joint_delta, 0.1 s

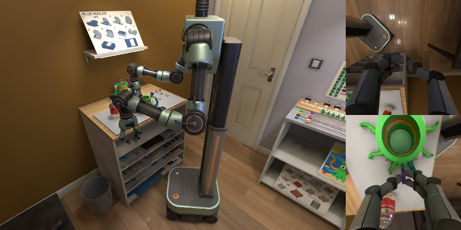R joints 13 -5 89 -3 -105 -140, 480 -203 997, -4 2 -100, -77 64 5, 4, tips 0 -11 145, 12 10 147, -12 11 147. L joints -6 29 116 33 -108 -124, 371 336 1044, -4 -3 -100, 74 67 -4, 13, tips 0 16 145, 12 -15 147, -12 -15 147. Torso joints 945. Base. Camera 126 990 1625, 5 -84 -54, -100 -7 1

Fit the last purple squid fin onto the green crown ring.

R500500500501500500504t500497500i500503500m500503500 L500500500500500500499t500500500i500500500m500501500 B500500500
